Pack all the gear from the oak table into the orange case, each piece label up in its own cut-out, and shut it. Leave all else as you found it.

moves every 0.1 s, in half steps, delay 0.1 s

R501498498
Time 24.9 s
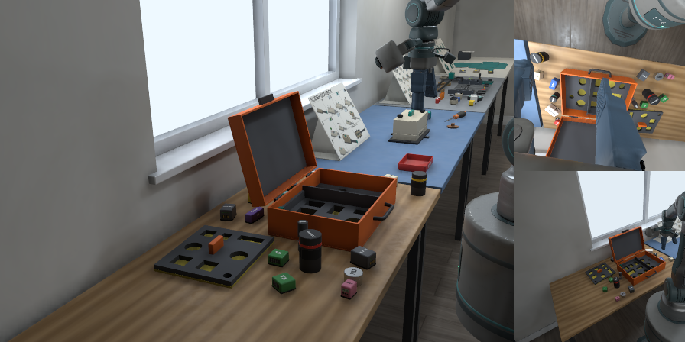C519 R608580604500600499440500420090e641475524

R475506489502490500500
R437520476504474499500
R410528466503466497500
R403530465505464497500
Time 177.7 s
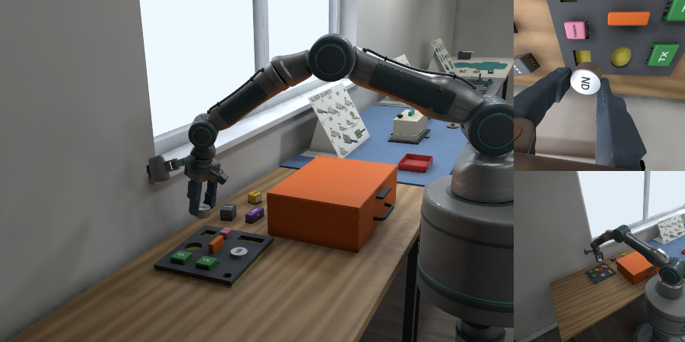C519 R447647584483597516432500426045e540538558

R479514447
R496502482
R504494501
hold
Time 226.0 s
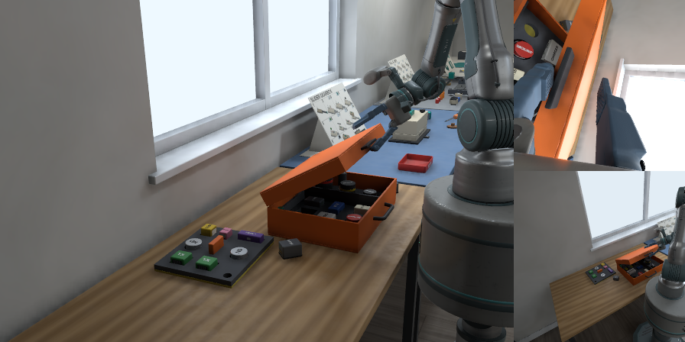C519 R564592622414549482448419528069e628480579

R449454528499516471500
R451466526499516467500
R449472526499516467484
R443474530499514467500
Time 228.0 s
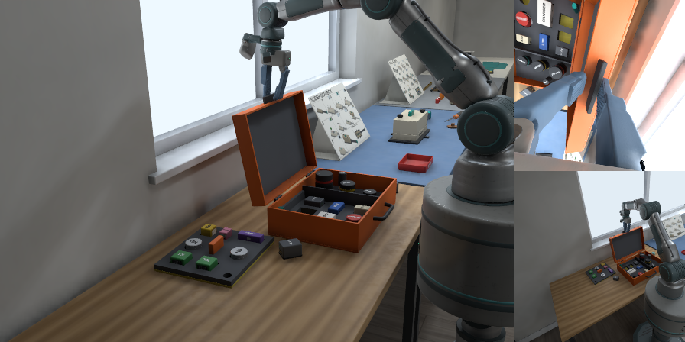C519 R504580656492600500413493548023e580504593

R466516522501500485500
R475514516501500487500
R493506504
hold
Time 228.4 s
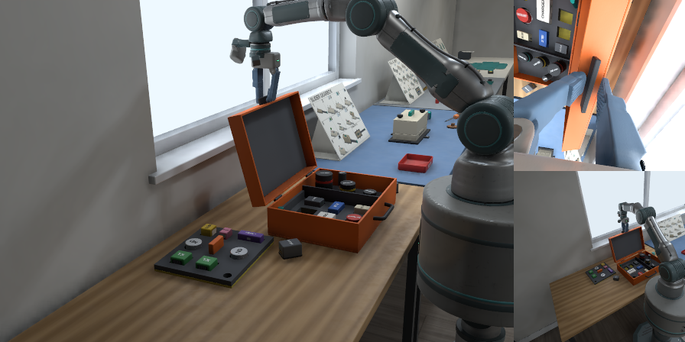C519 R499583660501600500413501548024e572514598

hold
R495460503
R496428509
R531436528498498500500
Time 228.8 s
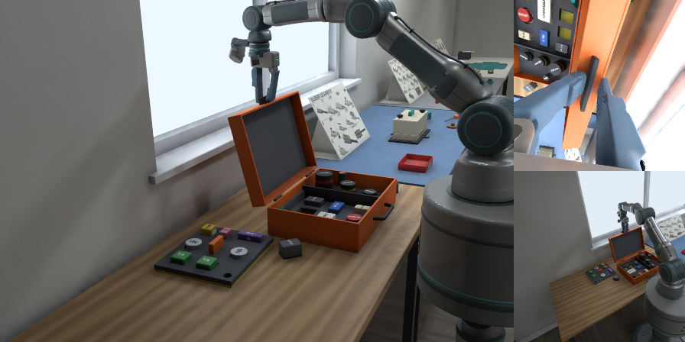C519 R498577660500600500412500548023e571516599

R573464547494496501522
R594482558494494501500
R596490558494494501500
R593494556494494501500
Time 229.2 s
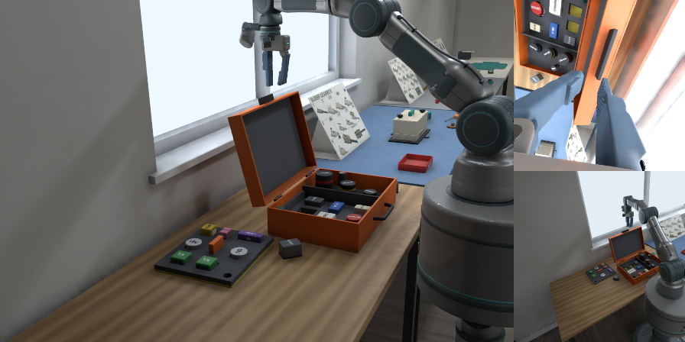C519 R513570671499600497411501545045e580513605

R593498556496494501500
R593500556496494501500
R591502557496496501500
R589512555496496501500
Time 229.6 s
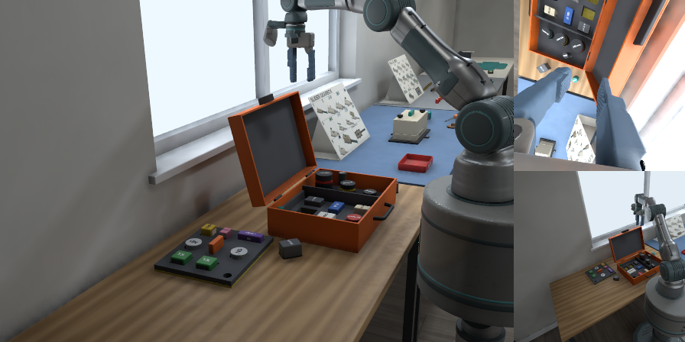C519 R533570684498600493409501541045e590512612

R588524551496494501500
R583540548496494501500
R576554546496494501500
R564572538496494501500
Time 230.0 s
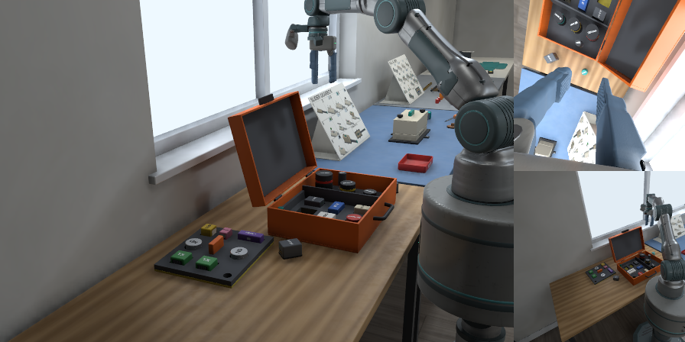C519 R552578696497599489407501537045e598516619

R552586529496496501500
R535594518496496501500
R523600511496494501500
R514604505496494501500
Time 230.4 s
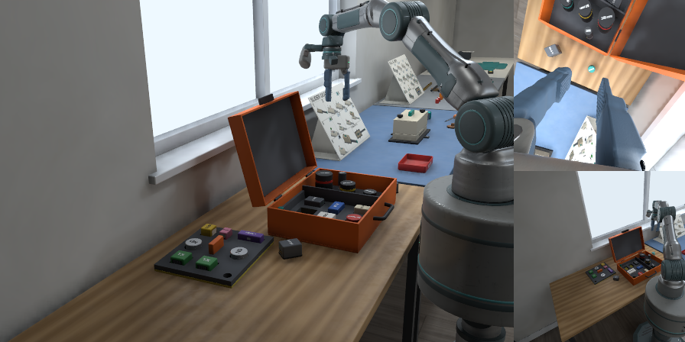C519 R562598703496599485406501534045e601523626

R506604501497494503500
R503606497497494503500
R501606496496494501500
R499606496497496503500
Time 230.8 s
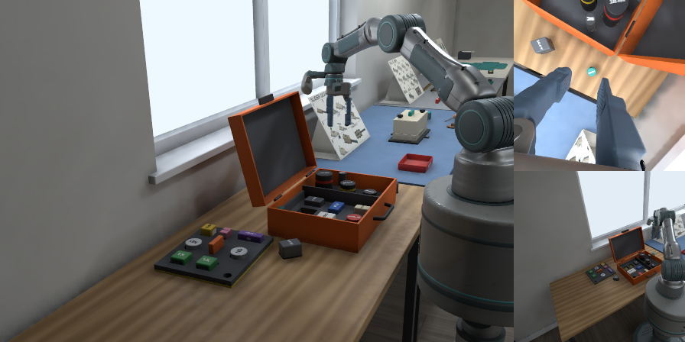C519 R563622703495598480404501529045e600533631

R499604496497496503500
R501604496497494503500
R501598496497494503500
R501560496
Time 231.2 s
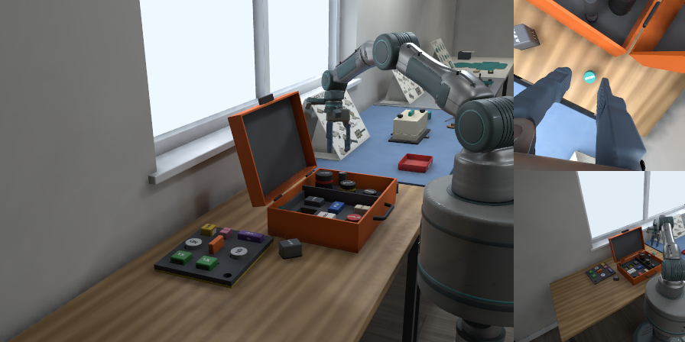C519 R563645703494597477403500525045e598547637

hold
R501494498
R501496496
hold
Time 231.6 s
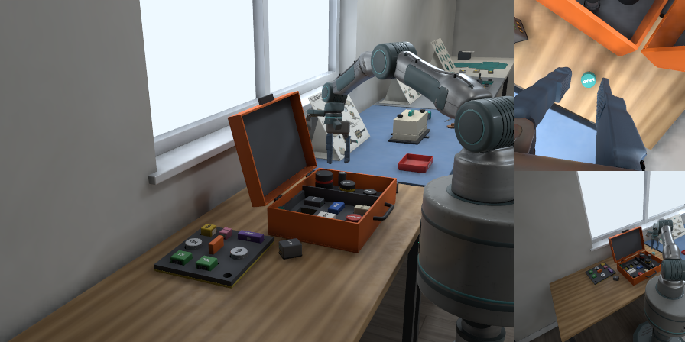C519 R563651703494597476403500524045e598548637

hold
R499496496
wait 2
R501496496
hold
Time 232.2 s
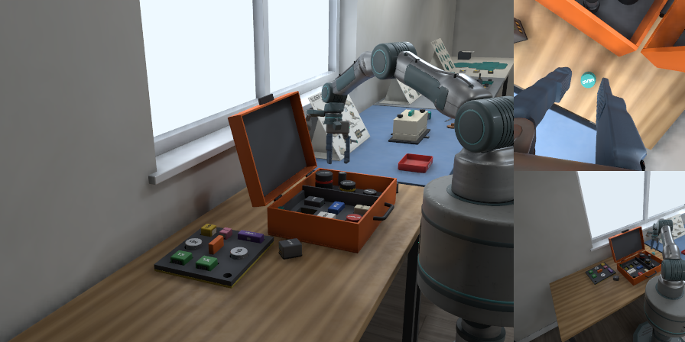C519 R563651703494597476403500524045e598548637

hold
R501524498
R503550497
R503554497
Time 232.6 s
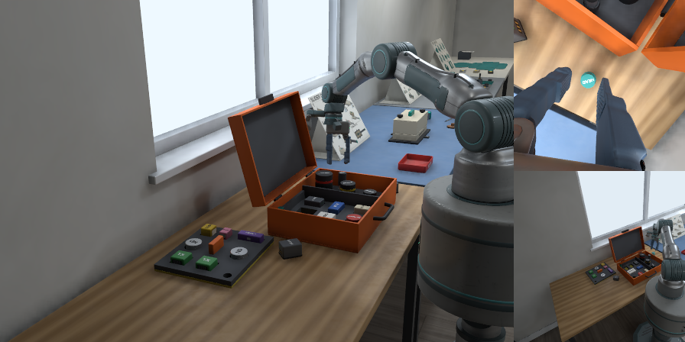C519 R563654703494597476403500524045e598552638

R501538498
R501526496
R501516496
R501508498
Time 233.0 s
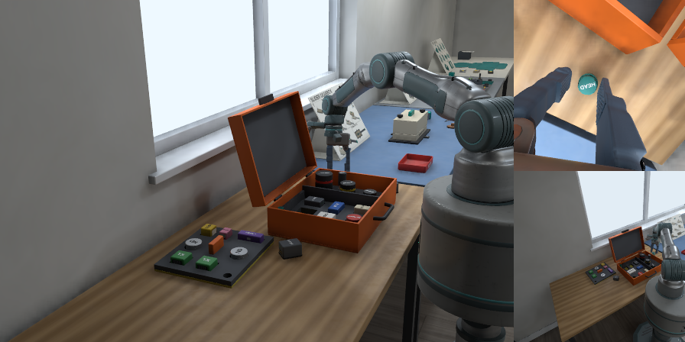C519 R563663703494597476403500524045e598556639

hold
hold
R501496496500500500460
R501496496500500500460
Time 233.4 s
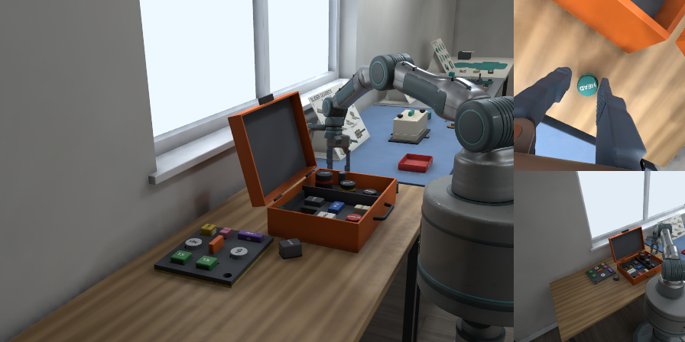C519 R563664703494597476403500524045e598557639

R499496496502500500460
R500496498502500500465
hold
hold
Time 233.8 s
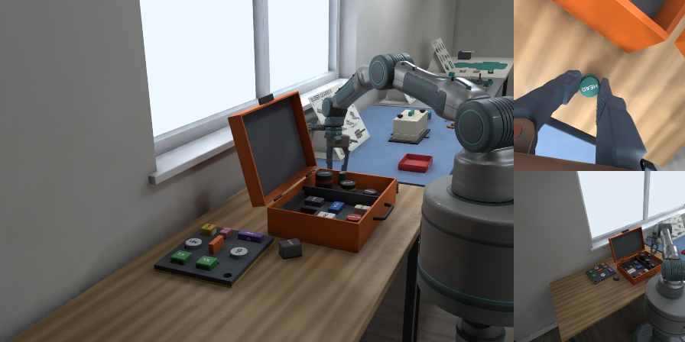C519 R563664703494597477403500524030e598557639

hold
R501496496
hold
hold
R503452495500496500500
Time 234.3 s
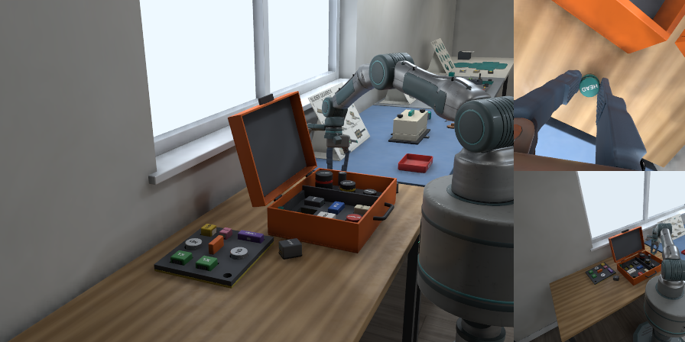C519 R563664703494597477403500524030e598556639

R508408492500490500500
R520390487502486500500
R534400480500486500500
R552418469500486500500
